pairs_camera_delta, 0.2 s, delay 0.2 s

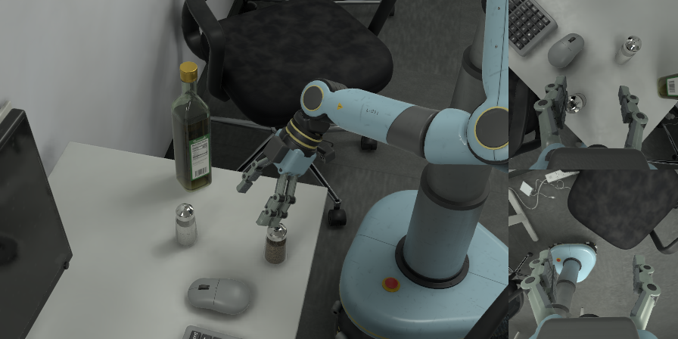R 123 -564 1835, -2 70 71, 41 -64 64, 104. L 1 63 1338, -51 77 38, -49 -63 60, 75. Camera 1870, 2 -70 -71

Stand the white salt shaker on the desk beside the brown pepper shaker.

R: position x=+0 y=+0 z=+0 | L: position x=-79 y=-22 z=+29 rotation rx=+0.0 ry=-0.7 rz=-0.6
